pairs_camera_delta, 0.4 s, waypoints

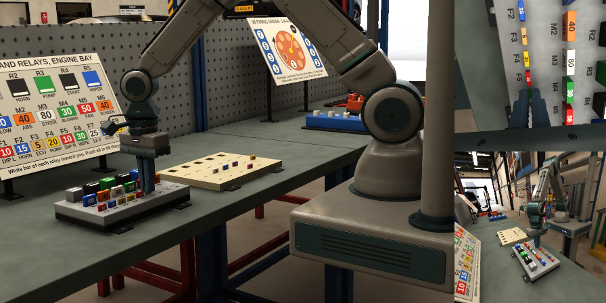R -175 76 1240, 4 98 22, -79 -10 61, 4. Base. Camera 1247, -4 -98 -22

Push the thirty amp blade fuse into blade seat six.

position x=+0 y=+11 z=+2 rotation rx=-0.1 ry=-0.1 rz=-0.1 grip=-2 | base forward=+0 left=+0 turn_left=+0.0
